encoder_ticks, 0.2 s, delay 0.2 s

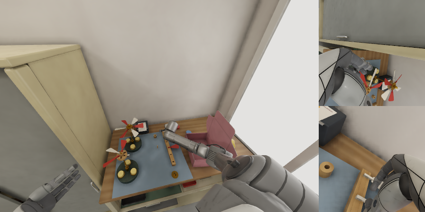R joints 17 38 -26 78 12 -56 57, 651 -472 862, 0 0 -100, 88 -47 0, 7, tips 17 34 122, 19 68 124, 6 47 80, -11 44 71. L joints 4 30 0 144 -135 79 -37, 465 113 1212, 54 -84 -1, -45 -30 84, 104, tips 9 10 133, 25 -112 135, 6 -113 135, -11 -113 131. Torso joints 909. Base. Camera 128 -49 1627, 69 -45 -56, -55 -84 0
2241,2485,1751,2940,2180,1407,2697,7,17,34,122,19,68,124,6,47,80,-11,44,71,2098,2387,2046,3691,509,2948,1628,104,9,10,133,25,-112,135,6,-113,135,-11,-113,131,909,0,0,2048

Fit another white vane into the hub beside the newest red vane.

2243,2466,1746,2898,2163,1439,2702,7,17,34,122,19,68,124,6,47,80,-11,44,71,2098,2387,2046,3691,509,2948,1628,104,9,10,133,25,-112,135,6,-113,135,-11,-113,131,909,0,0,2048
